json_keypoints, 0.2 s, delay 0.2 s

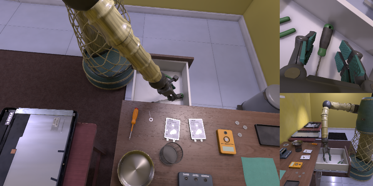R 811 -36 83, 25 49 -84, 89 -45 0, 56. Camera 987 -496 916, -32 33 -89, 65 76 4
{"arm": {"points": [780.9, -94.8, 183.3, 776.8, -19.3, 82.6, 844.9, -53.7, 82.9]}}

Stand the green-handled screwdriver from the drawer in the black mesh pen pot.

{"arm": {"points": [790.6, -71.6, 149.3, 785.8, 3.8, 48.6, 854.2, -30.0, 49.0]}}
